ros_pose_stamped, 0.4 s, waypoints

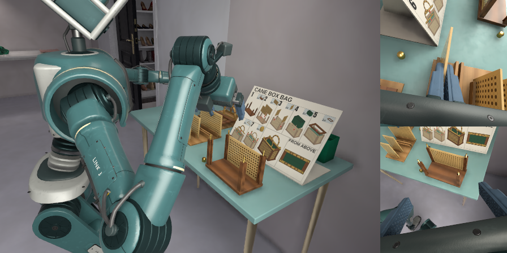R 352 -277 1121, 50 50 -71, 71 -70 1, 110. L 581 264 898, 17 -69 -71, -97 -24 0, 3. Base. Camera 107 -795 1321, 29 87 -40, 95 -31 2
right_pose: {position: {x: 0.3523, y: -0.2770, z: 1.1207}, orientation: {x: -0.853, y: -0.359, z: -0.351, w: 0.143}}
right_gripper: {position: 0.1100}
left_pose: {position: {x: 0.5814, y: 0.2645, z: 0.8977}, orientation: {x: 0.728, y: -0.569, z: 0.302, w: 0.237}}
left_gripper: {position: 0.0033}
base: {forward: 0.0000, left: 0.0000, turn_left: 0.000}

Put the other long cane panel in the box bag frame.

right_pose: {position: {x: 0.3521, y: -0.2771, z: 1.1207}, orientation: {x: -0.853, y: -0.359, z: -0.351, w: 0.143}}
left_pose: {position: {x: 0.5879, y: 0.1561, z: 0.9851}, orientation: {x: 0.726, y: -0.572, z: 0.300, w: 0.238}}
left_gripper: {position: 0.0003}
base: {forward: 0.0000, left: -0.0002, turn_left: 0.000}
